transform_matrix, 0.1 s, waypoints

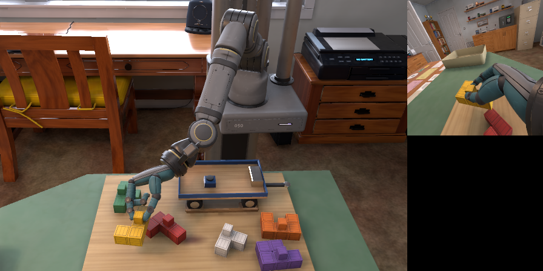R 646 -333 964, 84 -17 -51, -20 -98 0, 4, tips 13 25 104, 14 50 106, 5 33 57. Camera 1154 -256 1519, -81 8 -58, 9 100 2
matrix: 0.504 -0.202 0.840 0.646 -0.107 -0.979 -0.171 -0.333 0.857 -0.004 -0.515 0.964; gripper: 0.004; thumb: 0.013 0.025 0.104; index: 0.014 0.050 0.106; middle: 0.005 0.033 0.057

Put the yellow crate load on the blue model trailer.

matrix: 0.500 -0.236 0.834 0.609 -0.125 -0.972 -0.200 -0.283 0.857 -0.005 -0.515 0.985; gripper: 0.000; thumb: 0.014 0.036 0.101; index: 0.015 0.038 0.101
